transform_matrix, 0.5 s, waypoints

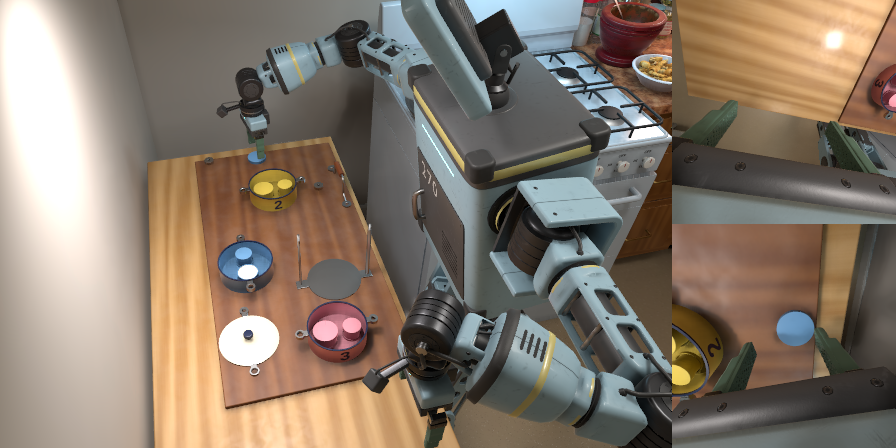R 411 -586 69, 0 1 -100, 19 -98 -1, 74. L 277 420 266, -1 0 -100, 0 -100 0, 110. Base. Camera 514 839 1097, -17 -70 -69, -97 23 0
right matrix: 0.982 0.189 0.001 0.411 0.189 -0.982 0.010 -0.586 0.003 -0.009 -1.000 0.069; gripper: 0.074
left matrix: 1.000 -0.004 -0.009 0.277 -0.004 -1.000 0.003 0.420 -0.009 -0.003 -1.000 0.266; gripper: 0.110
base: 0.000 0.000 0.000

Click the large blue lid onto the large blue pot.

right matrix: 0.982 0.190 0.003 0.411 0.190 -0.982 0.005 -0.605 0.004 -0.005 -1.000 0.064
